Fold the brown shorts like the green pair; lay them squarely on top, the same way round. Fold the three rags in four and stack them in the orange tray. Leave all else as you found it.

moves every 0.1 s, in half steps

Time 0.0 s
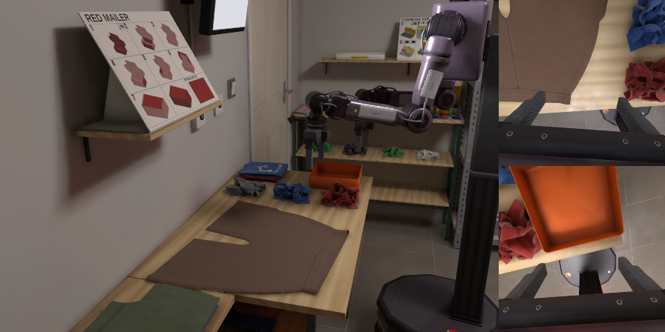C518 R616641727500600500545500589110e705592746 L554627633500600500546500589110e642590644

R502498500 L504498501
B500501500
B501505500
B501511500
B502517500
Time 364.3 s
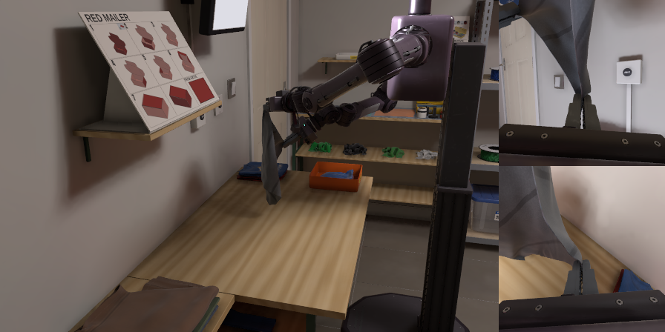C518 R529625690419558500468456584002e643593745 L511581654448526582414489449003e580530538

R510472518524484485500 L501512476495528504500
R508474516523484487500 L502514475497528505500
R508474516523484487500 L502516475497530505500
R510474515524484485500 L504520476495530504500
R509474514524484485500 L505524478495528504500
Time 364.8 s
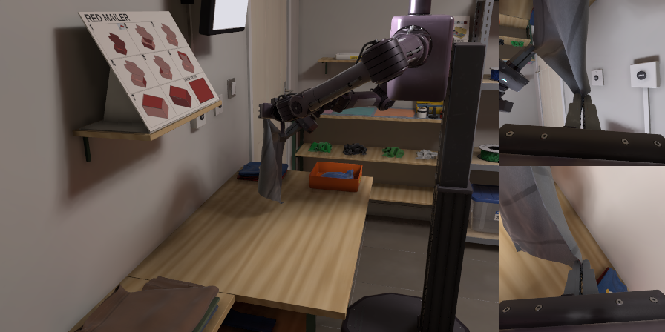C518 R531618694427569503450444566002e642591748 L511586647471527592405483475003e582530537

R507474512524484485500 L505528478495528504500
R508476509524484485500 L505528481495528504500
R506476508524484485500 L504528483495526504500
R506478508521486485500 L507528486495524504500
R506480508520488486500 L505526488497524505500
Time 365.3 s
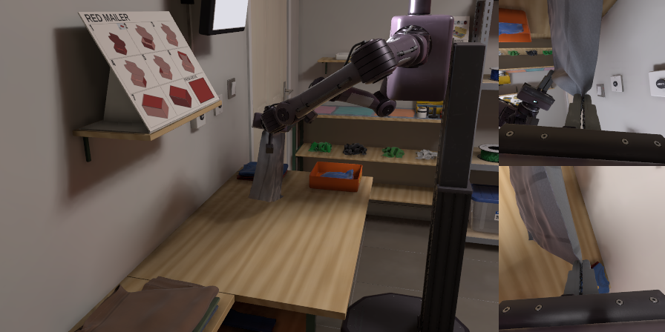C518 R532611696437577509433440544002e639595739 L512594641494530595402479500003e577530540

R505482506518488490500 L507526489495522504500
R504482505516488492500 L507524489495520504500
R504484505515490490500 L506522492497518503500
R505486503514492491500 L505520493497514503500
R504488502512492493500 L506518495497512503500
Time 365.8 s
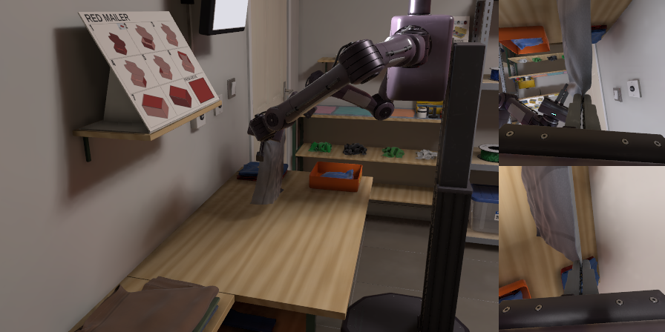C518 R532607697443581514424441528002e635597731 L512601638509533594404477517003e570531545

R504490502511492494500 L505514496498512501500
R504492505509494495500 L505512496498510501500
R503492503507496496500 L504510499497508503500
L504506499
hold
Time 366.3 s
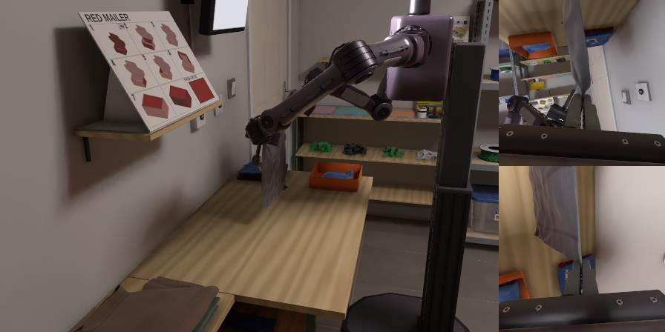C518 R532606697445582517421443521002e633597729 L513604638515534593406476524003e567531548

hold
hold
hold
R503498503
R504498505
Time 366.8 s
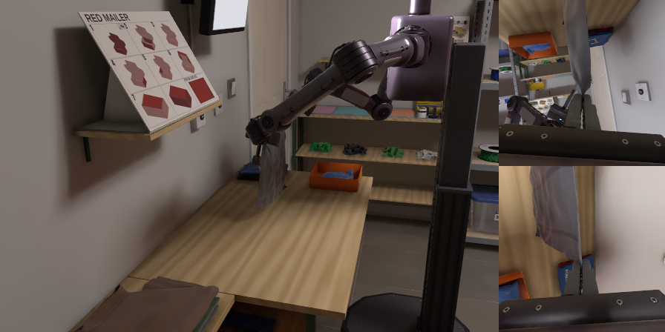C518 R532606697445582517421443521002e633597729 L513604638515534593406476524003e567531548

hold
hold
hold
hold
hold
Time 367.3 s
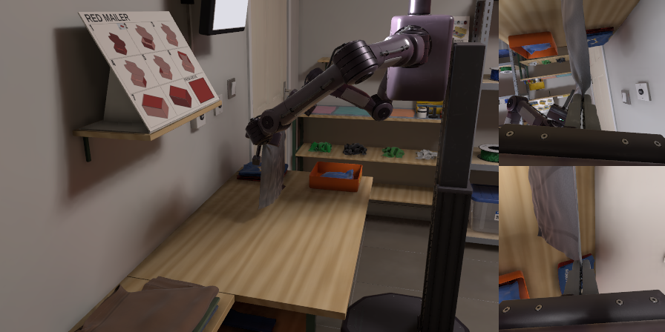C518 R532606697445582517421443521002e633597729 L513604638515534593406476524003e567531548

hold
hold
hold
hold
hold
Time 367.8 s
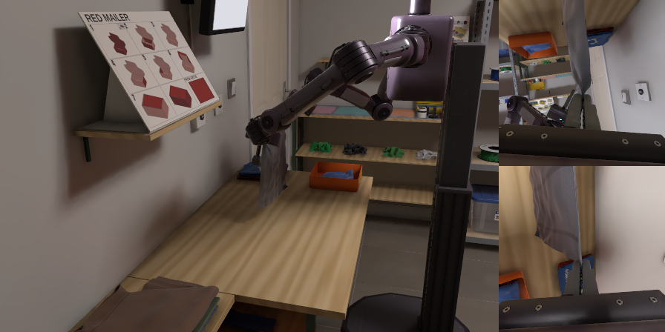C518 R532606697445582517421443521002e633597729 L513604638515534593406476524003e567531548

hold
hold
hold
hold
R503500503
R503506503 L503506500501502502500
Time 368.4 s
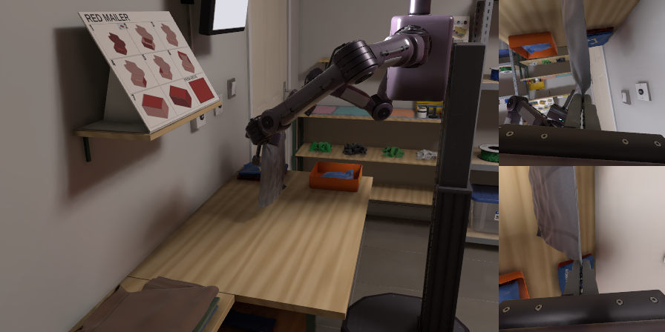C518 R532606697445582517421443521002e633597729 L513604638515534593406476524003e567531548

R504514502 L503514500
R506522501 L506520501503504503500
R506526501 L507524499503504503500
R508530501 L509530498504504505500
R513534500 L513534497504506505500
